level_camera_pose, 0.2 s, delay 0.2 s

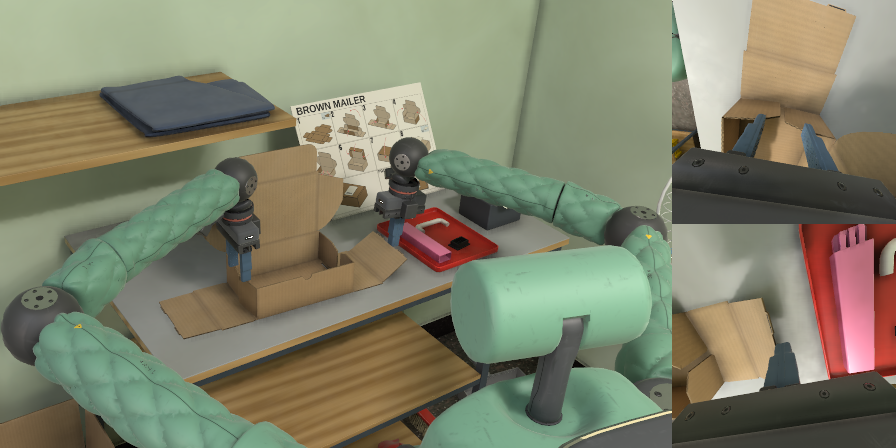R 180 919 1607, -8 100 -5, 86 10 50, 0. L -157 889 1411, 3 100 5, -51 -3 86, 51. Base. Camera 972, 2 48 88, 100 -5 0
R545730652492600495586510550000 L461722603503600505449497586051 B500500500

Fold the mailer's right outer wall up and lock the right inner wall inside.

R542725650483598490584519550000 L460725603503600504449498586052
